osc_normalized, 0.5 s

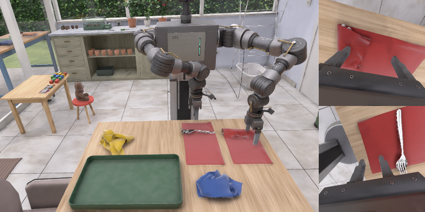R 305 55 58, 4 0 -100, 100 2 4, 37. L 472 328 40, -1 0 -100, 100 4 -1, 110. Base. Camera 1459 -66 756, -88 -7 -48, -6 100 -4

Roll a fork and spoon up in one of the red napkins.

[0.000, 0.000, 0.000, 0.000, 0.000, 0.000, 0.32, 0.016, -0.002, -0.141, 0.000, 0.000, 0.000, -1.00, 0.000, 0.000, 0.000]
